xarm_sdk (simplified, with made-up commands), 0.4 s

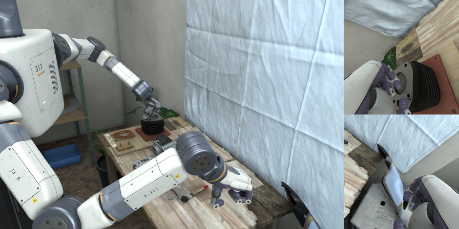R 648 -255 254, 4 1 -100, 92 40 5, 22, tips 16 21 107, 17 73 108, 6 44 74, -10 40 66, -22 39 60. L 387 523 124, -30 20 -93, -65 -76 4, 8, tips 18 -30 106, 18 -63 108, 7 -43 74, -10 -40 66, -21 -39 59. Base. Camera 499 -807 764, 0 91 -42, 100 -1 0
right.set_servo_cartesian([648.3, -255.0, 253.5, 177.4, 0.4, 113.6])
right.set_gripper_position(198)
right.move_thumb(16.3, 20.8, 106.6)
right.move_index(16.8, 72.6, 107.6)
right.move_middle(6.5, 43.6, 74.3)
right.move_ring(-10.1, 40.4, 65.7)
right.move_little(-21.5, 39.3, 59.5)
left.set_servo_cartesian([386.7, 523.0, 124.3, 177.3, 20.7, -41.5])
left.set_gripper_position(70)
left.move_thumb(17.6, -30.4, 106.4)
left.move_index(17.7, -63.2, 107.7)
left.move_middle(6.5, -43.2, 74.1)
left.move_ring(-9.8, -39.9, 65.8)
left.move_little(-21.4, -39.3, 59.2)
base.move(0.0, 0.0, 0.0)

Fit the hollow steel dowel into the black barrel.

right.set_servo_cartesian([648.3, -254.9, 253.4, 177.4, 0.3, 113.6])
right.set_gripper_position(200)
right.move_thumb(16.3, 20.8, 106.5)
right.move_index(16.8, 72.4, 107.6)
right.move_middle(6.5, 43.6, 74.4)
right.move_ring(-10.1, 40.4, 65.8)
right.move_little(-21.3, 39.3, 59.6)
left.set_servo_cartesian([389.9, 520.9, 120.9, 180.4, 36.7, -44.5])
left.move_thumb(17.6, -30.3, 106.4)
left.move_index(18.1, -62.8, 107.6)
left.move_middle(6.5, -43.2, 74.2)
left.move_little(-21.2, -39.3, 59.3)
base.move(0.0, 0.1, 0.0)
